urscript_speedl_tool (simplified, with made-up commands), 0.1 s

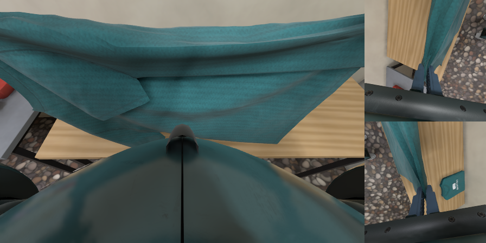R 307 76 213, 0 90 43, -1 -43 90, 6. L -311 77 212, 1 90 43, 0 43 -90, 7. Base. Head 0 57. Camera 1417, 0 84 54, 100 0 0

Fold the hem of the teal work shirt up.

right: speedl(in_tool([0.001, -0.032, -0.080, -0.10, 0.01, 0.00]), a=5)
right: rq_move(237)
left: speedl(in_tool([-0.004, 0.026, -0.084, 0.15, 0.01, 0.02]), a=5)
left: rq_move(236)
set_base([0.000, 0.000, 0.00])
set_head([0.00, 0.00])
